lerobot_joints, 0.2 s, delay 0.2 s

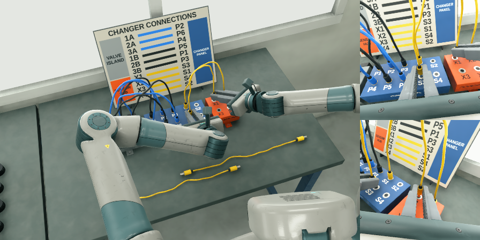R joints 90 44 -104 113 -155 37 72, 737 -95 77, 73 49 -48, 56 -83 0, 13. L joints 95 15 -111 119 -152 95 116, 677 18 75, 87 5 -49, 6 -100 0, 13. Torso joints 596. Base. Camera -70 203 1053, 59 -11 -80, -24 -97 -4
{"right_j1.pos": 90.2, "right_j2.pos": 44.1, "right_j3.pos": -104.2, "right_j4.pos": 113.1, "right_j5.pos": -154.6, "right_j6.pos": 36.9, "right_j7.pos": 72.2, "right_grip.pos": 10, "left_j1.pos": 95.2, "left_j2.pos": 15.0, "left_j3.pos": -110.6, "left_j4.pos": 118.9, "left_j5.pos": -152.1, "left_j6.pos": 95.0, "left_j7.pos": 115.6, "left_grip.pos": 10, "t1.pos": 595.5, "forward.pos": 0.0, "left.pos": 0.0, "turn_left.pos": 0.0}

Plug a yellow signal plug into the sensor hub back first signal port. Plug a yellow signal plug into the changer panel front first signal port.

{"right_j1.pos": 84.6, "right_j2.pos": 44.2, "right_j3.pos": -100.3, "right_j4.pos": 111.8, "right_j5.pos": -156.1, "right_j6.pos": 37.1, "right_j7.pos": 69.6, "right_grip.pos": 0, "left_j1.pos": 93.1, "left_j2.pos": 14.6, "left_j3.pos": -112.2, "left_j4.pos": 117.5, "left_j5.pos": -154.4, "left_j6.pos": 94.1, "left_j7.pos": 116.4, "left_grip.pos": 0, "t1.pos": 593.6, "forward.pos": 0.0, "left.pos": 0.0, "turn_left.pos": 0.0}
